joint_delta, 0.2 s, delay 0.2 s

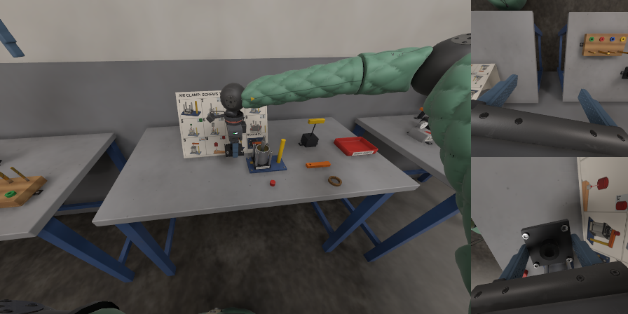R joints 108 22 -106 110 -77 76 -20, 658 73 109, 0 0 -100, 97 24 0, 74. L joints 12 121 2 100 123 -99 10, 545 656 448, 0 0 -100, 0 100 0, 110. Torso joints 574. Base. Camera 144 15 502, 76 8 -65, 10 -99 0

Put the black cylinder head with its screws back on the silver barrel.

R545572522508547550442490 L499500500500500500500500 B500500500
